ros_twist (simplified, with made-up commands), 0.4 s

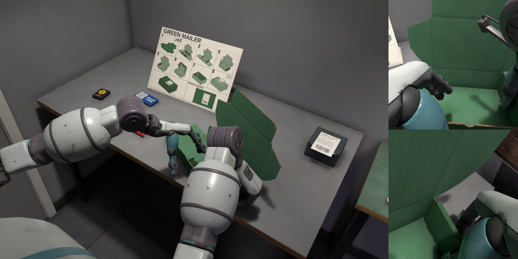R 672 -115 38, -4 25 -97, 11 -96 -25, 3, tips 25 42 152, 29 72 151, 6 59 153. L 645 66 128, -8 -47 -88, -99 9 4, 119, tips 22 14 152, 30 -130 154, 5 -130 155. Base. Camera 51 -365 900, 62 43 -66, 58 -82 2

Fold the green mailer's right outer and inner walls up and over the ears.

right_twist: {linear: {x: -0.008, y: 0.000, z: 0.000}, angular: {x: -0.01, y: -0.01, z: 0.09}}
right_gripper: {position: 0.000}
right_thumb: {thumb_x: -0.003, thumb_y: 0.000, thumb_z: -0.001}
right_index: {index_x: 0.000, index_y: 0.000, index_z: 0.000}
right_middle: {middle_x: 0.000, middle_y: 0.002, middle_z: 0.003}
left_twist: {linear: {x: 0.000, y: 0.000, z: 0.000}, angular: {x: 0.00, y: 0.00, z: 0.00}}
left_gripper: {position: 0.119}
left_thumb: {thumb_x: 0.000, thumb_y: 0.000, thumb_z: 0.000}
left_index: {index_x: 0.000, index_y: 0.000, index_z: 0.000}
left_middle: {middle_x: 0.000, middle_y: 0.000, middle_z: 0.000}
cmd_vel: {linear: {x: 0.000, y: 0.000}, angular: {z: 0.000}}
